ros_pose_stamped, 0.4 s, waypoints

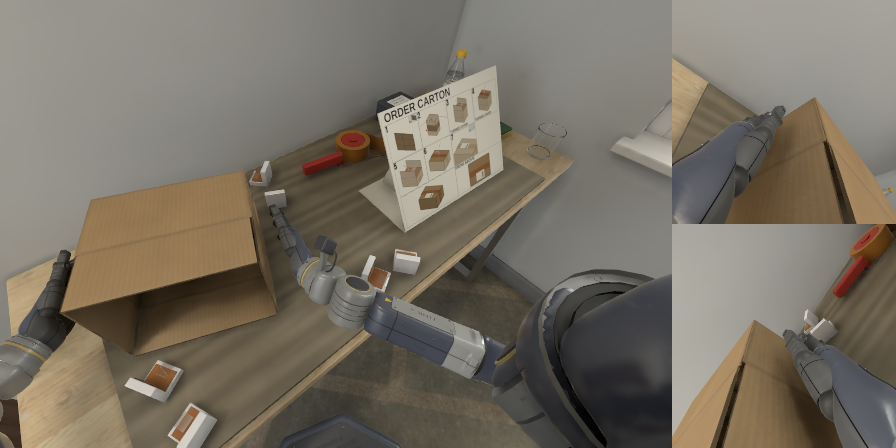R 490 14 146, 42 90 -7, 89 -43 -16, 29, tips 56 104 74, 27 144 97, 4 153 102, -18 145 97, -40 123 86. L 502 259 147, 35 -93 -7, -92 -36 16, 28, tips 56 -104 75, 27 -141 100, 4 -153 102, -17 -145 98, -40 -123 85. Base. Head -20 50. Camera 105 -26 619, 60 -22 -77, -34 -94 0
right_pose: {position: {x: 0.4903, y: 0.0143, z: 0.1458}, orientation: {x: -0.646, y: -0.342, z: -0.545, w: 0.411}}
right_gripper: {position: 0.0295}
right_thumb: {thumb_x: 0.0555, thumb_y: 0.1039, thumb_z: 0.0743}
right_index: {index_x: 0.0267, index_y: 0.1437, index_z: 0.0965}
right_middle: {middle_x: 0.0042, middle_y: 0.1530, middle_z: 0.1016}
right_ring: {ring_x: -0.0178, ring_y: 0.1446, ring_z: 0.0971}
right_little: {little_x: -0.0399, little_y: 0.1228, little_z: 0.0855}
left_pose: {position: {x: 0.5018, y: 0.2590, z: 0.1467}, orientation: {x: 0.634, y: -0.365, z: 0.527, w: 0.433}}
left_gripper: {position: 0.0283}
left_thumb: {thumb_x: 0.0561, thumb_y: -0.1037, thumb_z: 0.0746}
left_index: {index_x: 0.0267, index_y: -0.1409, index_z: 0.1003}
left_middle: {middle_x: 0.0039, middle_y: -0.1530, middle_z: 0.1023}
left_ring: {ring_x: -0.0174, ring_y: -0.1445, ring_z: 0.0977}
left_little: {little_x: -0.0397, little_y: -0.1227, little_z: 0.0846}
base: {forward: 0.0000, left: 0.0000, turn_left: 0.000}
head: {pan: -0.350, tilt: 0.872}

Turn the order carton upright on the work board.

right_pose: {position: {x: 0.4867, y: 0.0466, z: 0.1461}, orientation: {x: -0.648, y: -0.339, z: -0.546, w: 0.408}}
right_gripper: {position: 0.0300}
left_pose: {position: {x: 0.4955, y: 0.2230, z: 0.1472}, orientation: {x: 0.632, y: -0.368, z: 0.527, w: 0.433}}
left_gripper: {position: 0.0287}
left_index: {index_x: 0.0263, index_y: -0.1440, index_z: 0.0959}
left_middle: {middle_x: 0.0038, middle_y: -0.1531, middle_z: 0.1022}
left_ring: {ring_x: -0.0173, ring_y: -0.1441, ring_z: 0.0977}
left_little: {little_x: -0.0398, little_y: -0.1231, little_z: 0.0843}
base: {forward: 0.0001, left: -0.0002, turn_left: 0.000}
head: {pan: -0.352, tilt: 0.872}
